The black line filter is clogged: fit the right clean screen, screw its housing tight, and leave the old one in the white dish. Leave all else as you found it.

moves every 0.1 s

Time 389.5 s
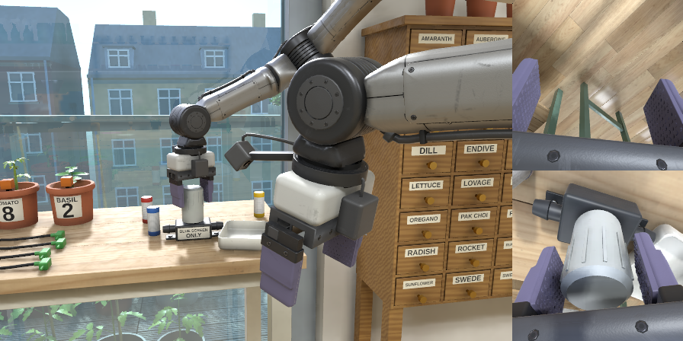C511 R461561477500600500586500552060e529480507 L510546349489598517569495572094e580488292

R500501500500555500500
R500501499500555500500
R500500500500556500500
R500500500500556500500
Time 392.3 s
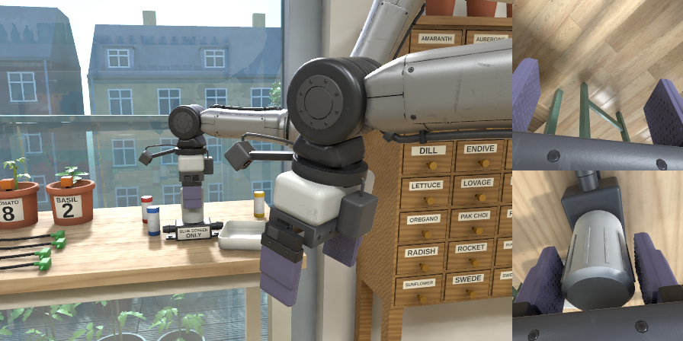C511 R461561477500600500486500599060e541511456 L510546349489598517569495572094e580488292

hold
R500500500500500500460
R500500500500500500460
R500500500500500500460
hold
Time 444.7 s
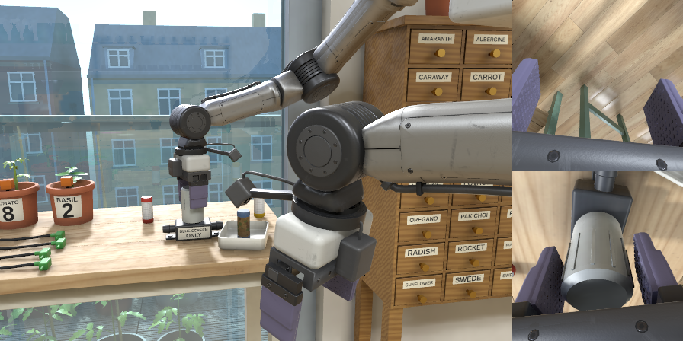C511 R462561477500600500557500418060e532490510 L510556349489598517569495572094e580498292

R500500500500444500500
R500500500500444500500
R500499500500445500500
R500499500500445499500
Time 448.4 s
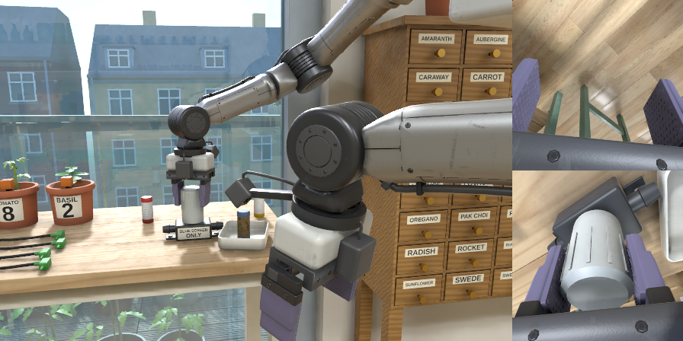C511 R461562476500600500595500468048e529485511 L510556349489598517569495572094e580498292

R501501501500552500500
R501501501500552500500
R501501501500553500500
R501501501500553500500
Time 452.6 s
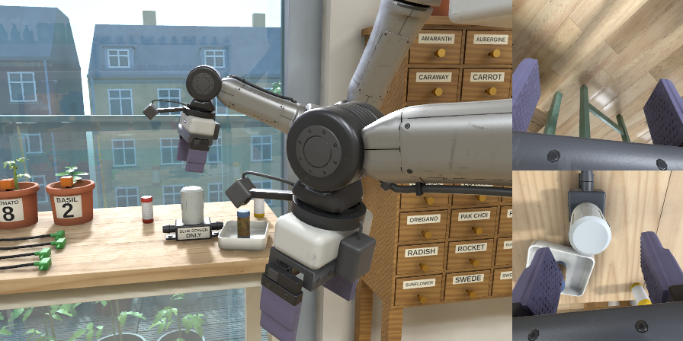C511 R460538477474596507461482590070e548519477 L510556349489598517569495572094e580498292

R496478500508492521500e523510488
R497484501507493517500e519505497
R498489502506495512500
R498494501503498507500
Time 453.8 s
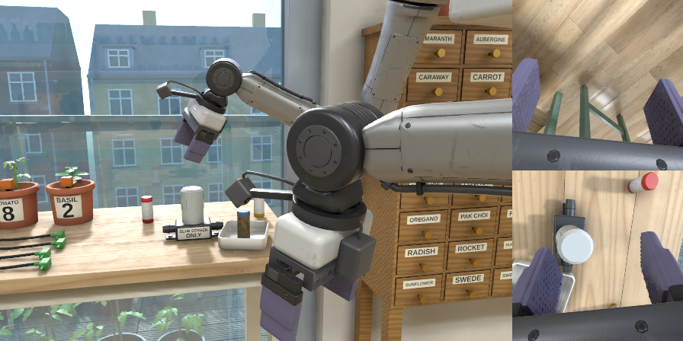C511 R459532477451586513460465584070e557522474 L510556349489598517569495572094e580498292

done
